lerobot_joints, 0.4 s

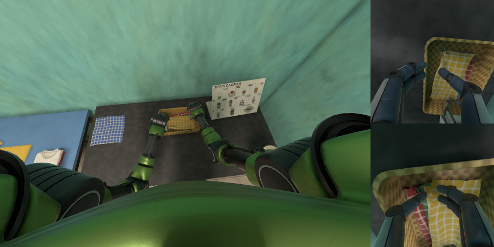R joints -13 15 63 -13 -41 -160, 601 -117 39, -2 0 -100, -100 1 2, 19, tips 0 -18 146, 12 17 147, -12 17 147. L joints -21 -5 104 -15 -62 -157, 480 97 137, 0 0 -100, 100 -1 0, 24, tips 0 21 145, 12 -20 146, -12 -20 146. Torso joints 778. Base. Camera 95 -6 962, 43 -5 -90, -11 -99 0
{"right_j1.pos": -13.0, "right_j2.pos": 15.3, "right_j3.pos": 63.5, "right_j4.pos": -12.8, "right_j5.pos": -41.2, "right_j6.pos": -159.6, "right_grip.pos": 15, "right_thumb_x.pos": 0.0, "right_thumb_y.pos": -18.4, "right_thumb_z.pos": 145.8, "right_index_x.pos": 11.5, "right_index_y.pos": 17.3, "right_index_z.pos": 146.7, "right_middle_x.pos": -11.5, "right_middle_y.pos": 17.4, "right_middle_z.pos": 146.9, "left_j1.pos": -20.7, "left_j2.pos": -4.9, "left_j3.pos": 104.2, "left_j4.pos": -14.7, "left_j5.pos": -61.7, "left_j6.pos": -157.2, "left_grip.pos": 19, "left_thumb_x.pos": 0.0, "left_thumb_y.pos": 21.1, "left_thumb_z.pos": 145.4, "left_index_x.pos": 11.5, "left_index_y.pos": -19.7, "left_index_z.pos": 146.5, "left_middle_x.pos": -11.5, "left_middle_y.pos": -19.8, "left_middle_z.pos": 146.4, "t1.pos": 777.9, "forward.pos": 0.0, "left.pos": 0.0, "turn_left.pos": 0.0}

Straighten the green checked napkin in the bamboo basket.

{"right_j1.pos": -12.9, "right_j2.pos": 15.9, "right_j3.pos": 61.0, "right_j4.pos": -13.3, "right_j5.pos": -39.2, "right_j6.pos": -159.0, "right_grip.pos": 15, "right_thumb_x.pos": 0.0, "right_thumb_y.pos": -18.9, "right_thumb_z.pos": 145.6, "right_index_x.pos": 11.5, "right_index_y.pos": 17.4, "right_index_z.pos": 146.9, "right_middle_x.pos": -11.5, "right_middle_y.pos": 17.3, "right_middle_z.pos": 146.9, "left_j1.pos": -20.8, "left_j2.pos": -5.8, "left_j3.pos": 106.0, "left_j4.pos": -14.6, "left_j5.pos": -62.8, "left_j6.pos": -157.4, "left_grip.pos": 19, "left_thumb_x.pos": 0.0, "left_thumb_y.pos": 21.2, "left_thumb_z.pos": 145.4, "left_index_x.pos": 11.5, "left_index_y.pos": -19.6, "left_index_z.pos": 146.5, "left_middle_x.pos": -11.5, "left_middle_y.pos": -19.5, "left_middle_z.pos": 146.4, "t1.pos": 777.9, "forward.pos": -0.1, "left.pos": 0.2, "turn_left.pos": 0.0}
